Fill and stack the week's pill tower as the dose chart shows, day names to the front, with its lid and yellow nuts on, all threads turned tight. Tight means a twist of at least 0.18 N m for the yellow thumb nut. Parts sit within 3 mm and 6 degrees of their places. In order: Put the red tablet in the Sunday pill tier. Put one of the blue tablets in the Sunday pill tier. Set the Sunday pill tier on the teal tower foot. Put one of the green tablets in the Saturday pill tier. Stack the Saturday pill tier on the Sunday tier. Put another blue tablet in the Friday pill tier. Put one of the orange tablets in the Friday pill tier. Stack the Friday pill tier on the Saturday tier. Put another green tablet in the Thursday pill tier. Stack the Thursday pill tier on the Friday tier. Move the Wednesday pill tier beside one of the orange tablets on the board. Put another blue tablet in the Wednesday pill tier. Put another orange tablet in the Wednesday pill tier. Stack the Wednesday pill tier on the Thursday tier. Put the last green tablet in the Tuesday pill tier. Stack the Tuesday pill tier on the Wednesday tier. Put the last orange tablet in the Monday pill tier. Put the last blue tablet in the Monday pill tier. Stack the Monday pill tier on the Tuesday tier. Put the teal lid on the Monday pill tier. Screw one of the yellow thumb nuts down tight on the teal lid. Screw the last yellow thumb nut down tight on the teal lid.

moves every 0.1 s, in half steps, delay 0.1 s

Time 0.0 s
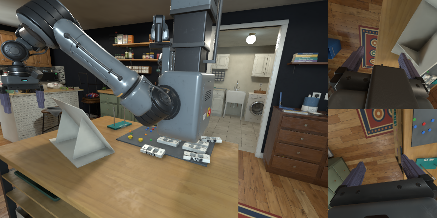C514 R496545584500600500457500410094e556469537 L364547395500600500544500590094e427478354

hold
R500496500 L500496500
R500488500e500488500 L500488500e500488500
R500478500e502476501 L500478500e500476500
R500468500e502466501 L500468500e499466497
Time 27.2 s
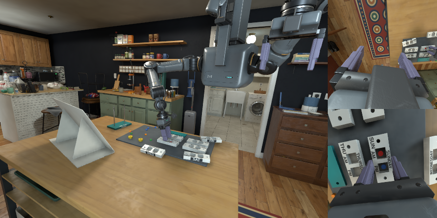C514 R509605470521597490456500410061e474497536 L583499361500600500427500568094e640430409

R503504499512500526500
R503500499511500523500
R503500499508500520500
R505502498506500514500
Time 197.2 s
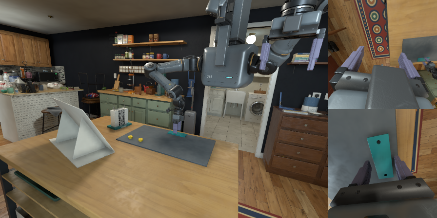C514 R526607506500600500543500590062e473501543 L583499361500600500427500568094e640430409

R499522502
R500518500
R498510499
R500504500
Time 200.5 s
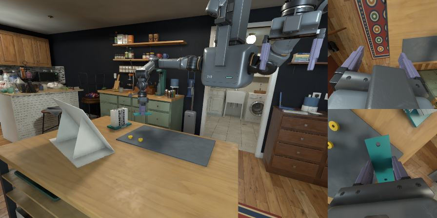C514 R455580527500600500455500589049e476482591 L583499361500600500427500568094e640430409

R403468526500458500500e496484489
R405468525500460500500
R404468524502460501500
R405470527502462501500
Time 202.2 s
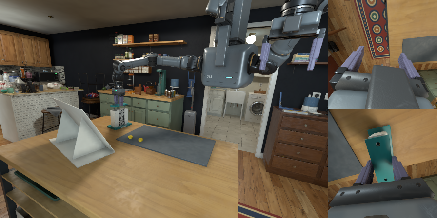C514 R412570538500600500416500554049e472478576 L583499361500600500427500568094e640430409

R500512500
R500510500
R500510500
R500512500
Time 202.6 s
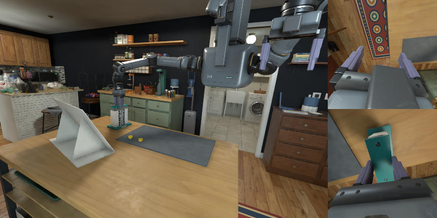C514 R412572538500600500416500554049e472479575 L583499361500600500427500568094e640430409

R500512500
R500510500
R500510500
hold
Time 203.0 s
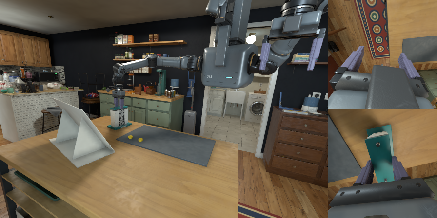C514 R412575538500600500416500554049e471480575 L583499361500600500427500568094e640430409

R500502500
hold
hold
R500504500
R499506502
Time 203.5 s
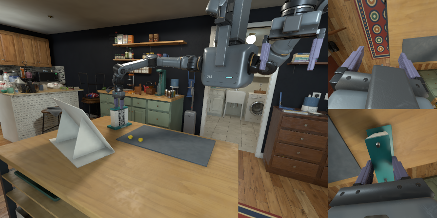C514 R412576538500600500416500554049e471480575 L583499361500600500427500568094e640430409

R500506500
R500506500
hold
hold
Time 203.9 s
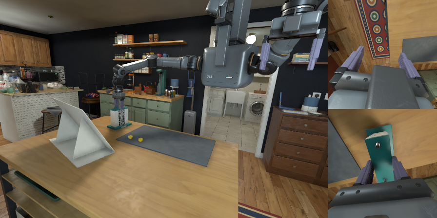C514 R412577539500600500416500554049e471481574 L583499361500600500427500568094e640430409

R500502500500500500513
hold
hold
hold
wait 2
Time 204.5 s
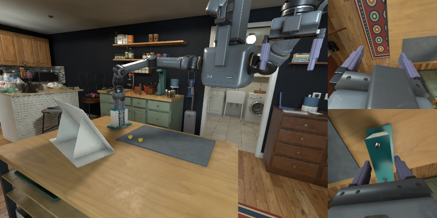C514 R412577539500600500416500554062e471481574 L583499361500600500427500568094e640430409

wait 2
R500486500
R501472498
R507454486500496500500
R518442471500488500500
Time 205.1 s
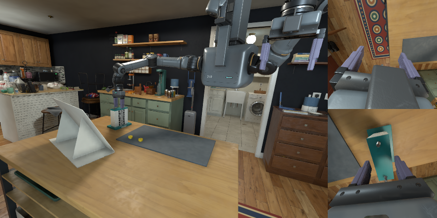C514 R413571537500600500415500553062e472479575 L583499361500600500427500568094e640430409

R533454447500478500500
R547482427500470500500e499480484
R552510416500464500500e496486467
R551528418501460498500e494500462
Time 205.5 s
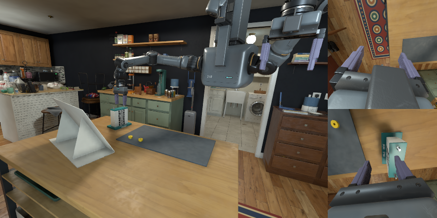C514 R422566522499600500406499533062e471474572 L583499361500600500427500568094e640430409

R548542423501460498500e493510454
R545552426500460500500
R544560432500460500500
R543562434498460499500
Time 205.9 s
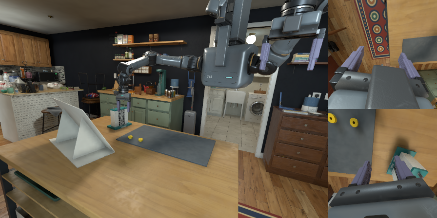C514 R432577506500600501400500503062e470477561 L583499361500600500427500568094e640430409

R541564433498460499500
R541564433500460500500
R541564433500462500500
R540562435500464500500
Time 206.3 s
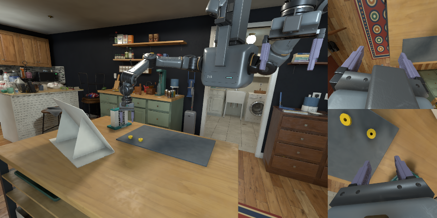C514 R441592491500600500404500472062e470484547 L583499361500600500427500568094e640430409

R537560442499472502500
R531556450497482501500
R519544469498492499500
R509528486500498500500
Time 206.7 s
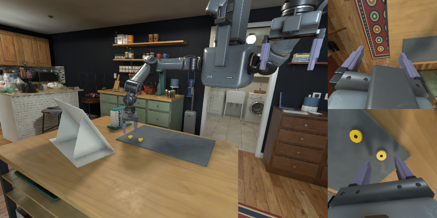C514 R448604480500600500409500458062e473491536 L583499361500600500427500568094e640430409

R502512496
hold
hold
hold
R500508500500500500484
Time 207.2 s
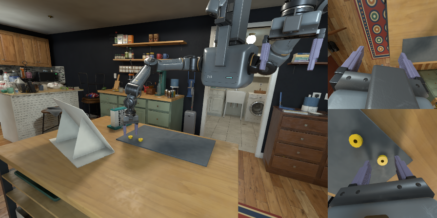C514 R448605480500600500409500458062e473492535 L583499361500600500427500568094e640430409

R500518500
R500522500
R499520502
R499512502
